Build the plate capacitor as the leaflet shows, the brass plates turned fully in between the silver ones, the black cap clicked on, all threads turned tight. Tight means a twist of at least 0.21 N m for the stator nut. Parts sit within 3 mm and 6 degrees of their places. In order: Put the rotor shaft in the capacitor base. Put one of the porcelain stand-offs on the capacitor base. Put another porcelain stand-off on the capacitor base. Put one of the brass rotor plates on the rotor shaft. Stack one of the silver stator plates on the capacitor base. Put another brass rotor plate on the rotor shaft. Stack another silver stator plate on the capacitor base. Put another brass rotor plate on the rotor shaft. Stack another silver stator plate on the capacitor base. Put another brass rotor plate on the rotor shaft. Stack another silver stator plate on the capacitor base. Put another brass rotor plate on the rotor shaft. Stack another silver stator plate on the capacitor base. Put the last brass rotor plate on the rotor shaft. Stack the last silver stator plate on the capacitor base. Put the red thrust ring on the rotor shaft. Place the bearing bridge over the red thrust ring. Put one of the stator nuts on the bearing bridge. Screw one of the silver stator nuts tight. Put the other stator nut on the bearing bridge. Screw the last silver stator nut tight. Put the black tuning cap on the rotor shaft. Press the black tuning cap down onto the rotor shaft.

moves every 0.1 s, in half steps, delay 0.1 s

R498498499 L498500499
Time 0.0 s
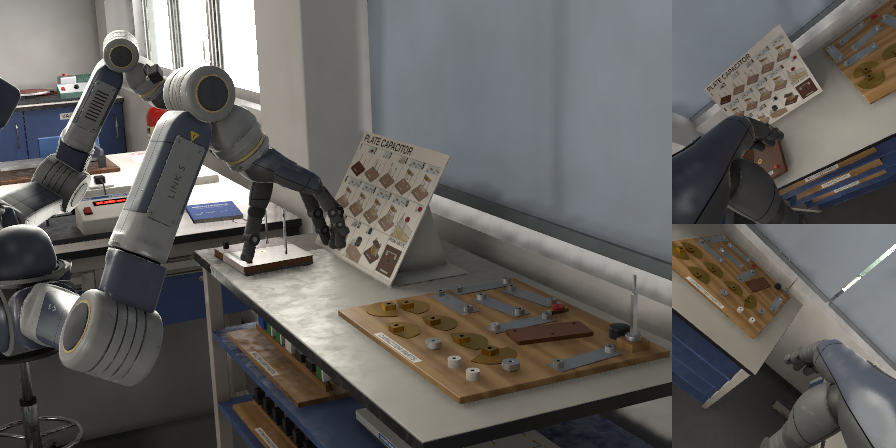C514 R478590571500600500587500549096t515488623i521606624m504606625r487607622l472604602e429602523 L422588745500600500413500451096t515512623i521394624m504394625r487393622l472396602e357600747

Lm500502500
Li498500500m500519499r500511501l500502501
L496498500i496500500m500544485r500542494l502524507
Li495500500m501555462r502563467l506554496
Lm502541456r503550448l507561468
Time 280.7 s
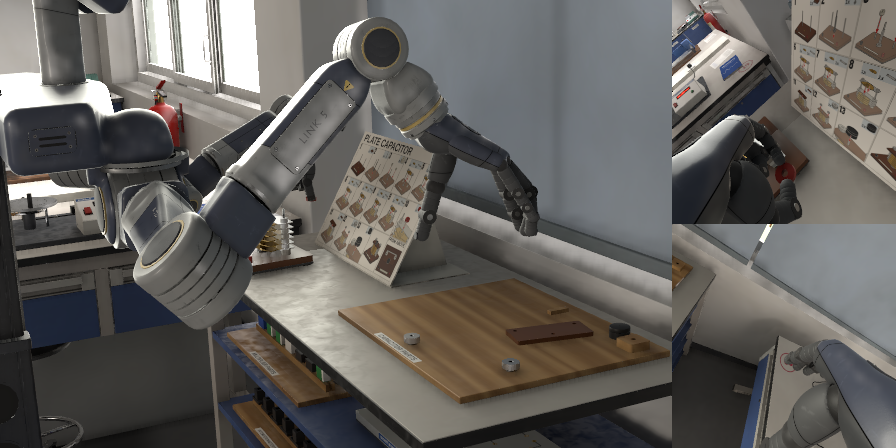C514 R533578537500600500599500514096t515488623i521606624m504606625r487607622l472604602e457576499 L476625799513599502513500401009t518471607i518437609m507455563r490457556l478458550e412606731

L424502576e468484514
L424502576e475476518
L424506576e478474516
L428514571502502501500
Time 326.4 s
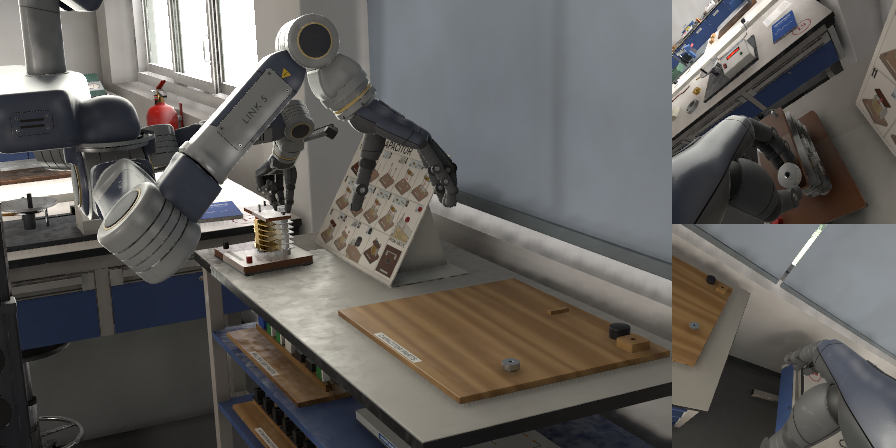C514 R515578578500600500599500513096t515488623i521606624m504606625r487607622l472604602e439576540 L462633820500600500549500413024t515472624i524433625m507433625r490460566l478461559e399590777

L497498501500508500500t500502500i500504500m499500500
L498500499500510500500i500505500
L498500499500520500500t500495499i500501500m500502499
L498500499500536500500t500489498i499504499m500506498r500500498l501500499e463502510
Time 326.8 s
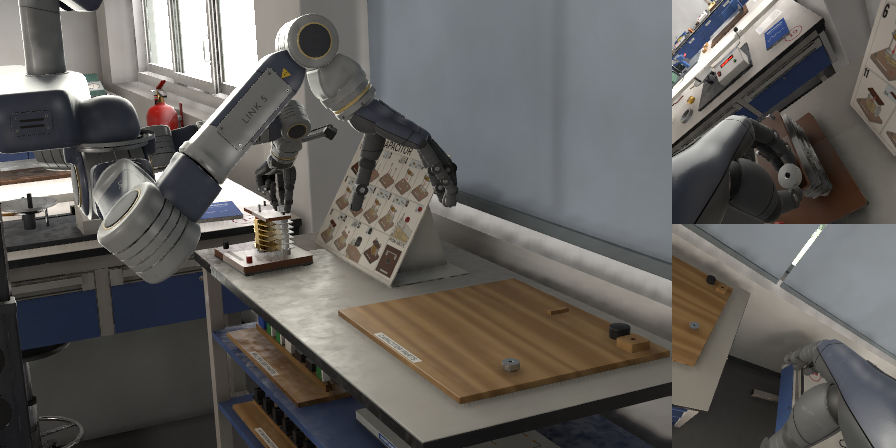C514 R515578578500600500599500513096t515488623i521606624m504606625r487607622l472604602e439576540 L462633820500600500543500410024t515474624i524436626m506434626r490460566l478461559e398590777

L496500498500566500500i499504498r500500497l501500497
L496500500498594499500t500491498m500504499e406510516
L496500500499608497500t500490497i499504498m500505498r500500497l501500497
L496498500499610497500t500488497i499505499m500506498r500500497e410512502
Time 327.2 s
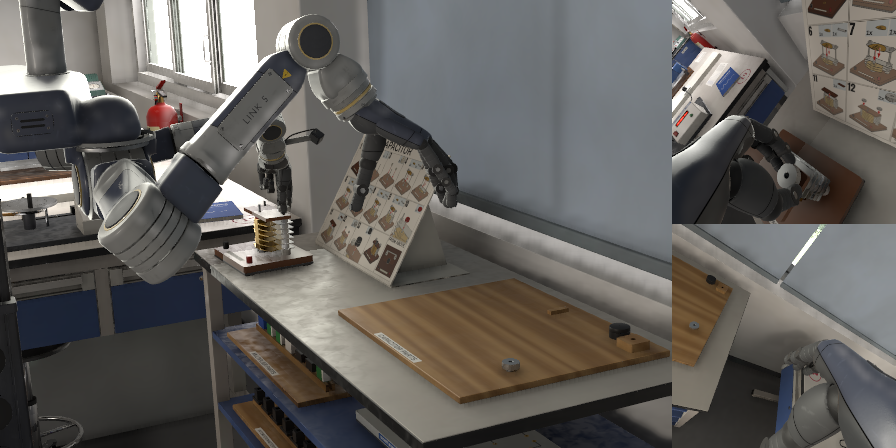C514 R515578577500600500599500514096t515488623i521606624m504606625r487607622l472604602e439576540 L462633820499600500488500401021t516472624i524436625m506435625r490460563l479461557e384592780

L497498501501602498500t499487497i499506499l500500498e428502500
L497498501501592498500t499485496i499508498m500507497r500500497l500500498
L497498501501588498500t499484495m500508497l500500498e473504497
L497500501499586497500r500499497l500499498
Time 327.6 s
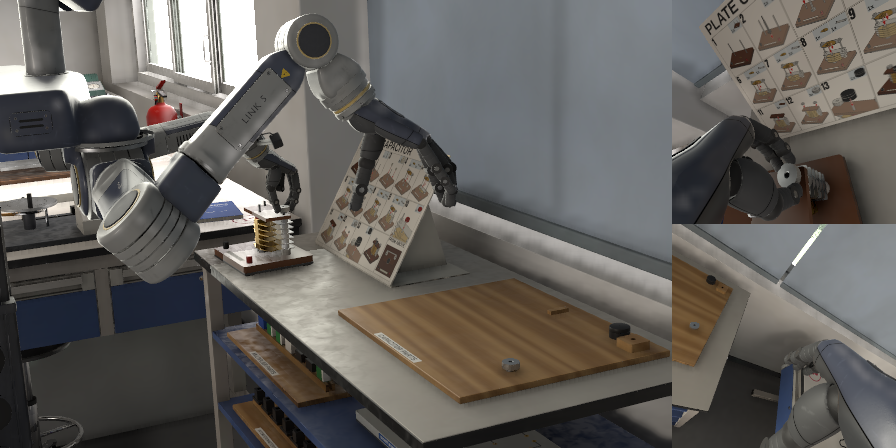C514 R515578578500600500599500513096t515488623i521606624m504606625r487607622l472604602e439576540 L462633820499600500424499435020t517471624i524436625m506436625r490460560l479460554e368593781

L497498503499584497500t498484495l500499498
L497498501498586499500
L498500504500588500500r499499499l500499499
L499500502499572497500
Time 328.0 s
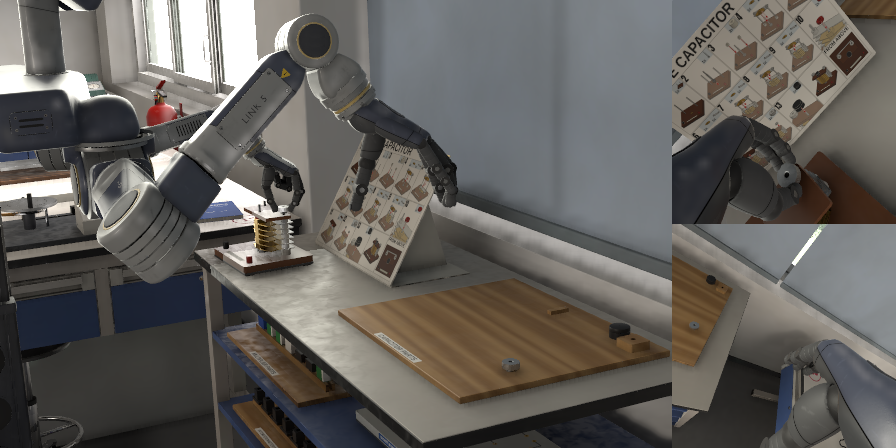C514 R515578578500600500599500513096t515488623i521606624m504606625r487607622l472604602e439576540 L461633820499600500400499494020t517471624i524436625m506436625r490459557l479459552e370595780

L500498500499538497500
Lr500499499
hold
hold
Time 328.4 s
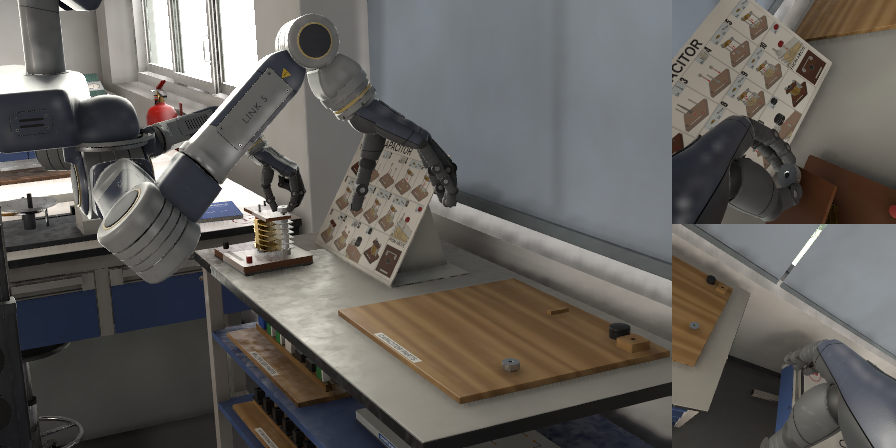C514 R515578578500600500599500514096t515488623i521606624m504606625r487607622l472604602e439576540 L461633820500600500402500519020t517471624i524436625m506436625r490458556l478459551e377593781

L499498502500496500500t498491498i499504499m500504499e497494501
L499498502500494500500t500499500i500501500m500501500e495492502
L499498502500490500500t500501500i500499500m500499500
L499500502498480499500t500502500i500497500m500497500
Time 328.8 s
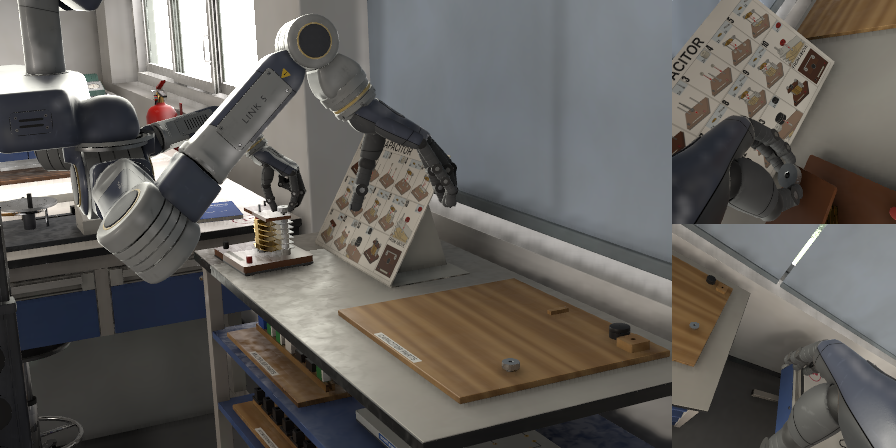C514 R515578578500600500599500513096t515488623i521606624m504606625r487607622l472604602e439576540 L461633820500600500401500516022t517473625i524436625m506435625r490458556l478459551e377592781

L497500501500454500500t500503500i500496500m500496500
L496500498499426502500i500496500m500496500
L497498497500414500500t500502500i500497500r500501501l500500501
L499498497501414498500t499501500r500501504
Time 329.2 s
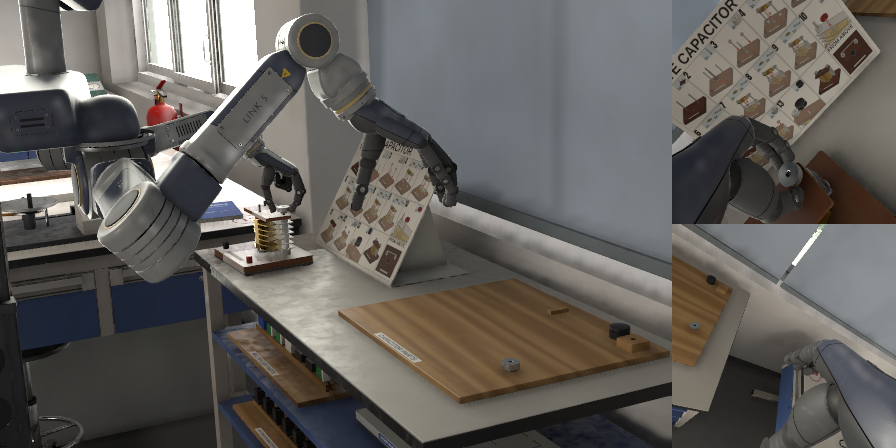C514 R515578578500600500599500514096t515488623i521606624m504606625r487607622l472604602e439576540 L461633821499600500403499475029t517476625i524431625m506431625r490458556l478459551e370594780

L501498498501414498500l500502505
L501498498500412500500r500501507l500501503
L501498498500408500500t499501500
L500498500500404500500m501499500r500500504l501501503
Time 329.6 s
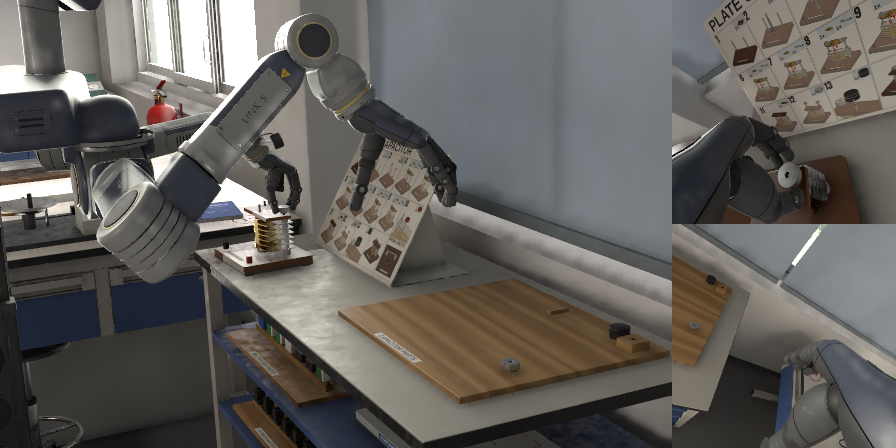C514 R515578578500600500599500513096t515488623i521606624m504606625r487607622l472604602e439576540 L461633820500600500438500422031t516476625i524430625m506430625r490460562l478460555e368593781

L498500499500402500500r500500502e577486503
L498500499499400502500l501501503
L498498499499400502500i499499500r500500501
L498498499499400502500l500500502e605484480
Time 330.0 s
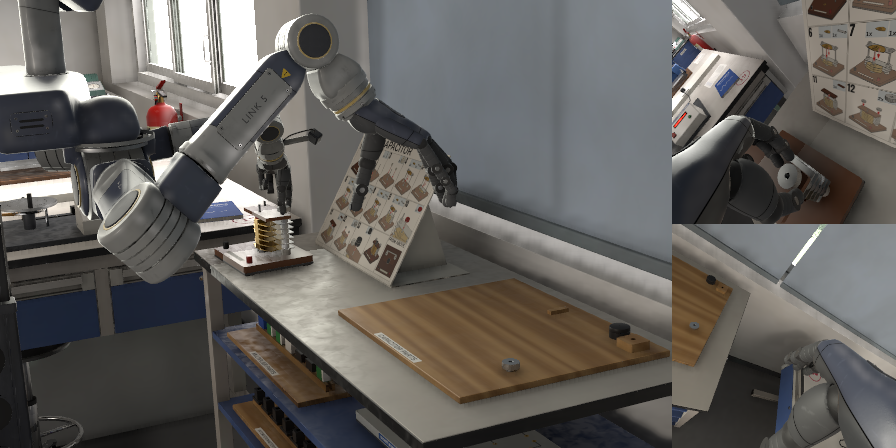C514 R515578578500600500599500513096t515488623i521606624m504606625r487607622l472604602e439576540 L462633820501600500507500400032t515477625i524430625m507429625r490460565l479461558e383591781

L496500498499416502500
L497498497499454502500
L495500496
hold
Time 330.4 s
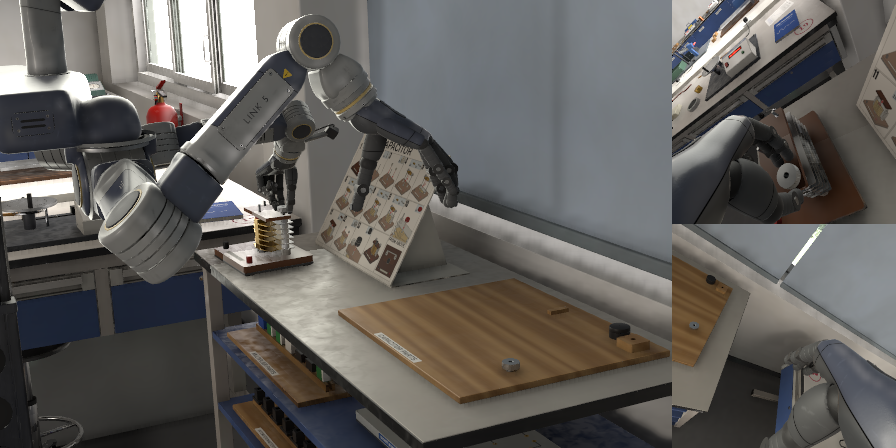C514 R515578578500600500599500514096t515488623i521606624m504606625r487607622l472604602e439576540 L462633820500600500552500415032t515477625i523429625m507429625r490460566l479461560e400589777

hold
hold
hold
L501500498
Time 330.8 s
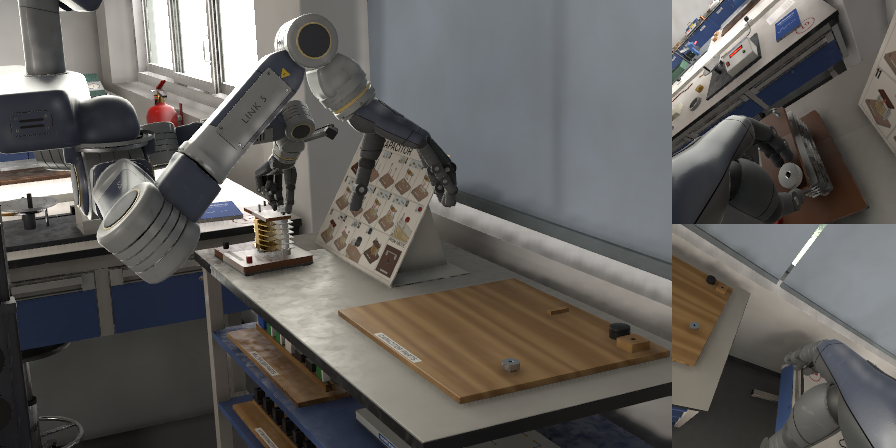C514 R515578578500600500599500513096t515488623i521606624m504606625r487607622l472604602e439576540 L462633820500600500552500415033t515477625i523429625m507429625r490460566l479461560e400589777

hold
L498500499
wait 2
L497500501500502500500t500496500i500502500m500503500
L497500501500506500500t500494500i500505500m500505500
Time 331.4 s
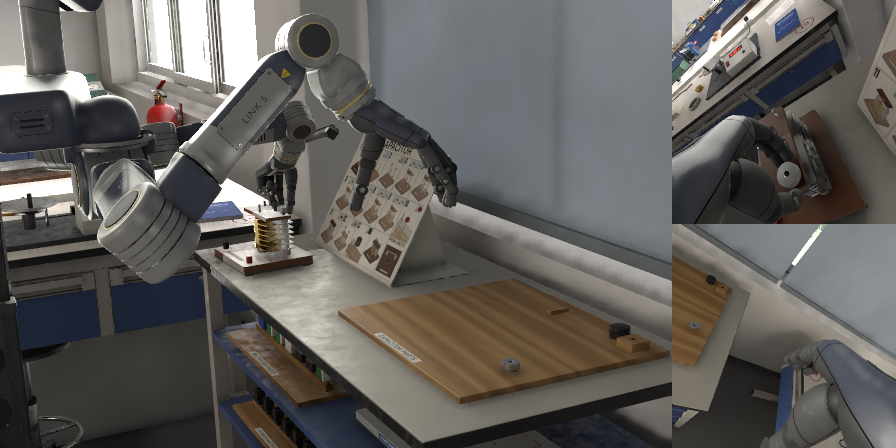C514 R515578578500600500599500513096t515488623i521606624m504606625r487607622l472604602e439576540 L462633820500600500552500415033t515477625i523429625m507429625r490460566l479461560e400589777

L496498498500508500500m500505500
L496498498500508500500t500495500i500505500m500505500
L498500499500508500500t499500500i500505500m499500500
L498500499500510500500t500496499i500502500m499502499
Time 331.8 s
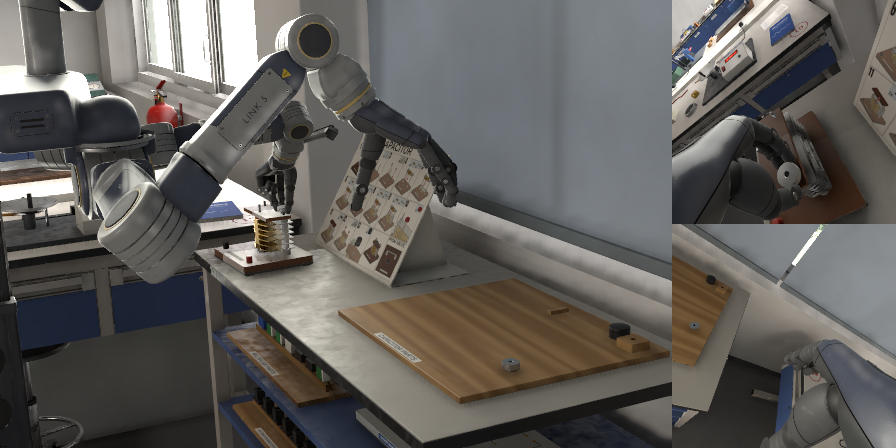C514 R515578578500600500599500514096t515488623i521606624m504606625r487607622l472604602e439576540 L462633820500600500548500412023t516472625i523434626m507434626r490460566l479461560e398589777

L498498499500520500500t500489497i500504499m500505498r500500498l500499498
L498498499500536500500t501484495i499506497m500508497r500500497l501500497
L497498501499566497500t500488497i499506498m500506498l501499497e430506516
L497498501499594497500t500488497i499506498m500507498r500500497l501499497
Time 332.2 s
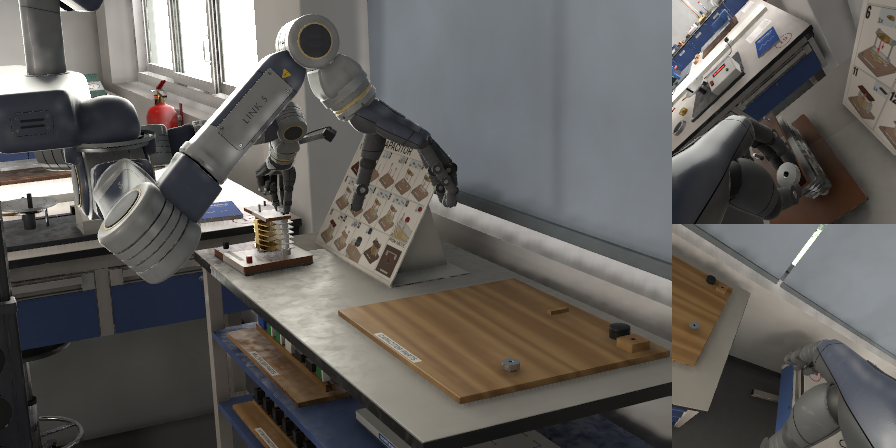C514 R515578578500600500599500514096t515488623i521606624m504606625r487607622l472604602e439576540 L462633820499600500532500405021t516471624i524435626m506434625r490460564l479461558e394590779

L496498500501608498500t500487497i499506499r500500497e399508511
L496498500500610500500t500484495i499507498m500507497l500500498
L497498501500602500500t500483495i499508498m500508497r500500497l500500498e431506498
L499498502499592497500t500482495m500509497l500500498e451498498
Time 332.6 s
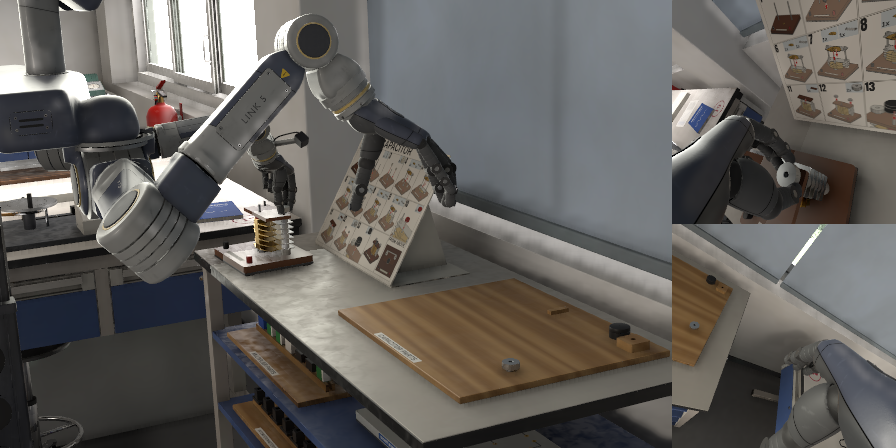C514 R514578578500600500599500513096t515488623i521606624m504606625r487607622l472604602e439576540 L462633820499600500458499409021t516470625i524435625m506435625r490460561l479460555e374592781

L499498502499588497500r500499497l500499498
L499498502499586497500l500499498
L499498502499584497500
L499498502499586497500t499482494r500499498l500499499
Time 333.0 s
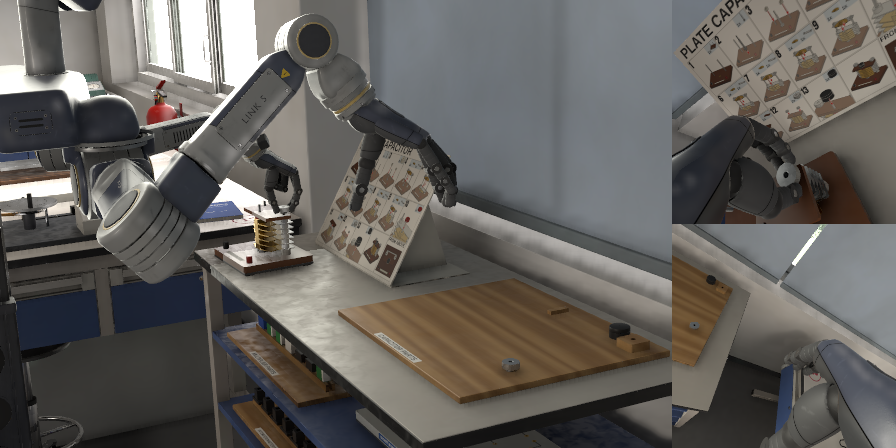C514 R515578578500600500599500513096t515488623i521606624m504606625r487607622l472604602e439576540 L461633820499600500411499455020t516471625i524436625m507435625r490459558l479459552e367593780

L499498502499588497500
L500498500499572497500e557482505
L500498500501538498500m499508497r499499499
hold
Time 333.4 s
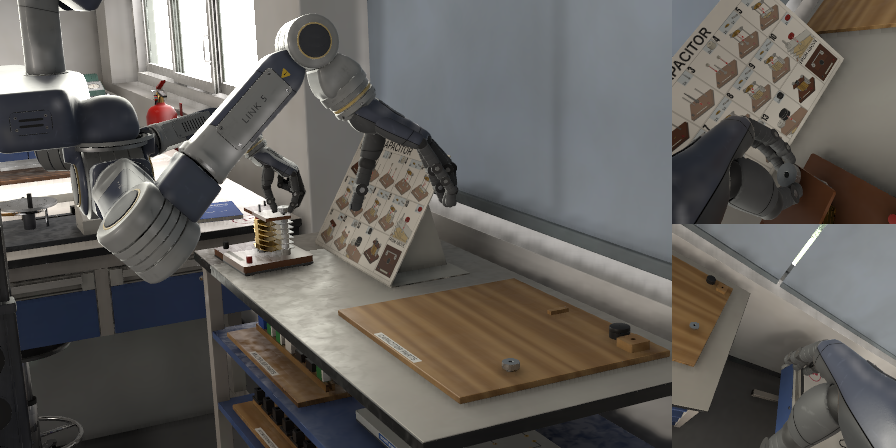C514 R515578578500600500599500514096t515488623i521606624m504606625r487607622l472604602e439576540 L461633820500600500401500514020t517471625i524436625m507435625r490458556l478458551e376592781

hold
hold
L500498500498496499500t499490498i499504499m500504499
L500498500498492499500t500499500i500501500m500501500
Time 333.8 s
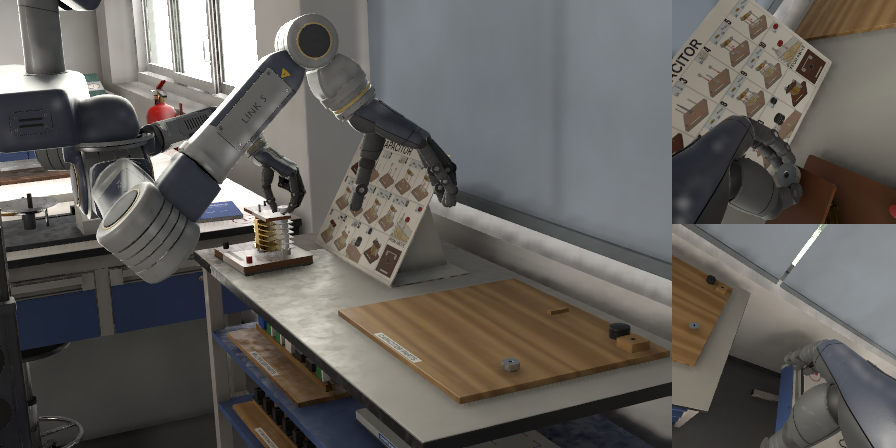C514 R515578578500600500599500514096t515488623i521606624m504606625r487607622l472604602e439576540 L461633820500600501402500519020t517471625i524436625m506435625r490458556l478458551e377592781

L500498500500490500500t500501500i500499500m500499500
L500498500499482502500t500502500i500497500m500497500
L500498500499456502500t500503500i500496500m500496500
L498498499500430500500t500504499i500495500m500496500r500501502l500501501
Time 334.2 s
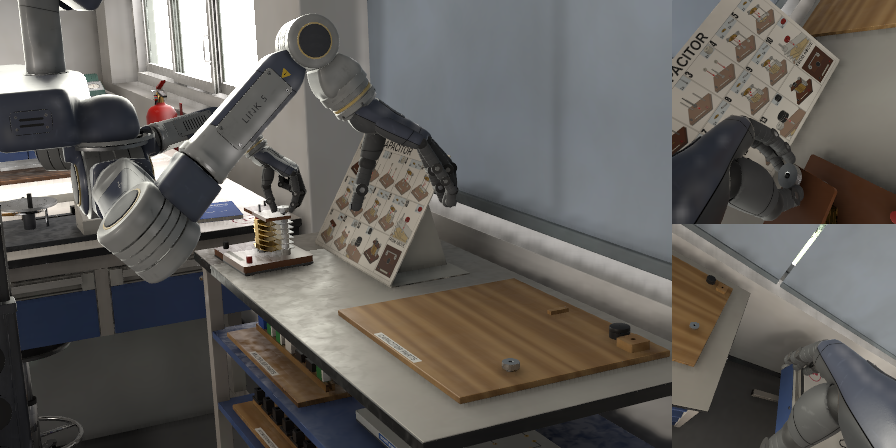C514 R515578578500600500599500513096t515488623i521606624m504606625r487607622l472604602e439576540 L462633820500600500401500511024t517474625i524435625m506434626r490458556l478458551e375592781

L497500497500418500500t499503499r500501504l500502503
L497498497500414500500r501503505l501502506
L499498497501412498500t499500500r500501506l500501504
L500498500501412498500l500500503
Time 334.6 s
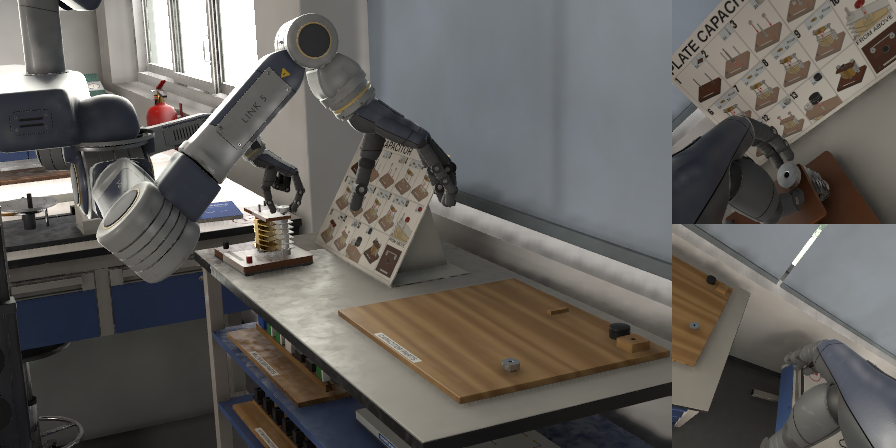C514 R514578578500600500599500513096t515488623i521606624m504606625r487607622l472604602e439576540 L461633820499600500411499455032t516477624i524430625m506430626r490459560l478460554e367593780

L500500500500410500500r500499503l500500502
L500500500500406500500r500500502e560486506
L500498500500402500500r500500502
L498498499499400502500r500500502l501500501e590484498
